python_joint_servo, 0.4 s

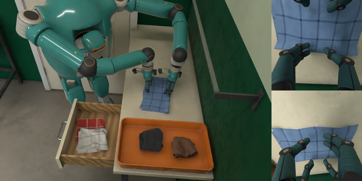R joints 83 -4 -73 67 67 -81 -51, 367 206 823, 3 10 -99, -72 69 5, 36, tips 0 -27 146, 12 26 147, -12 26 147. L joints 60 67 -64 98 86 -74 -3, 442 285 823, -5 -12 -99, -71 70 -5, 36, tips 0 27 146, 12 -26 147, -12 -26 147. Torso joints 482. Base. Camera 1035 -440 1760, -53 44 -72, 60 80 4
right.servo_j([1.443, -0.063, -1.271, 1.162, 1.176, -1.418, -0.886])
right.gripper.move(0.036)
right.move_thumb(0.000, -0.027, 0.146)
right.move_index(0.012, 0.026, 0.147)
right.move_middle(-0.012, 0.026, 0.147)
left.servo_j([1.056, 1.177, -1.116, 1.709, 1.501, -1.300, -0.050])
left.gripper.move(0.036)
left.move_thumb(0.000, 0.027, 0.146)
left.move_index(0.012, -0.026, 0.147)
left.move_middle(-0.012, -0.026, 0.147)
torso.move(0.482)
base.move(0.000, 0.000, 0.000)

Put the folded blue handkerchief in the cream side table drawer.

right.servo_j([1.416, -0.080, -1.293, 1.124, 1.153, -1.384, -0.903])
left.servo_j([1.048, 1.156, -1.150, 1.680, 1.481, -1.257, -0.060])
left.gripper.move(0.037)
left.move_thumb(0.000, 0.027, 0.145)
left.move_middle(-0.012, -0.026, 0.146)
